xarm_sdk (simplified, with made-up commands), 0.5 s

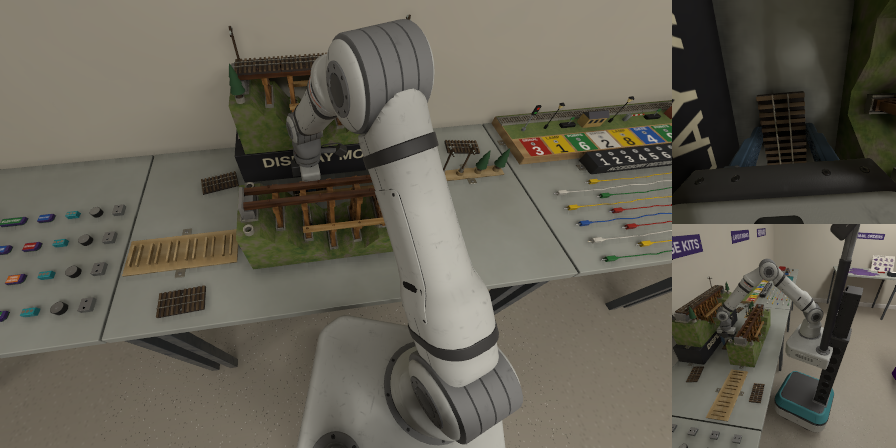R 525 331 19, 0 1 -100, -93 -36 -1, 58. Base. Head 10 57. Camera -6 163 672, 54 9 -84, 17 -98 0
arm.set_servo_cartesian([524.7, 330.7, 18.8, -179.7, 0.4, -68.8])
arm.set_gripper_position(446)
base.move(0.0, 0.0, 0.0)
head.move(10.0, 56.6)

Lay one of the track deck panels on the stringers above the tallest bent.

arm.set_servo_cartesian([513.4, 324.8, 139.2, -180.0, 0.6, -69.3])
arm.set_gripper_position(369)
base.move(0.1, 0.0, 0.0)
